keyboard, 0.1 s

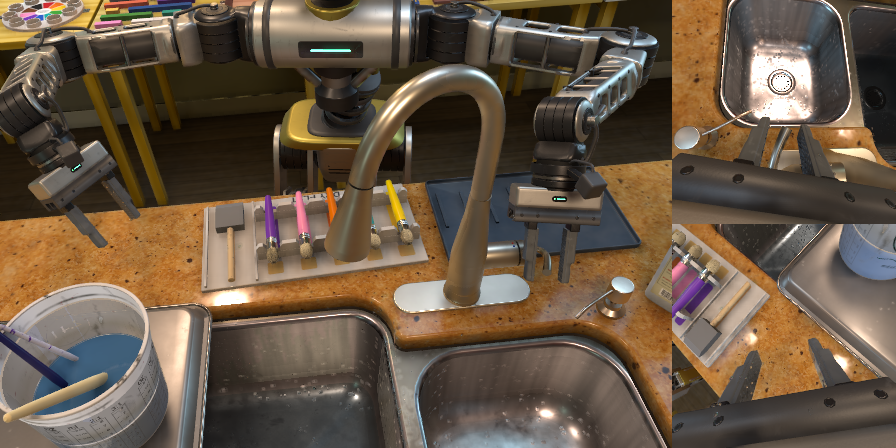R -368 598 608, 43 87 -24, -49 0 -87, 60. L 270 604 497, -7 82 -56, -99 0 12, 35. Base. Camera 1626, -3 71 71, 100 4 0

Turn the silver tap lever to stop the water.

-
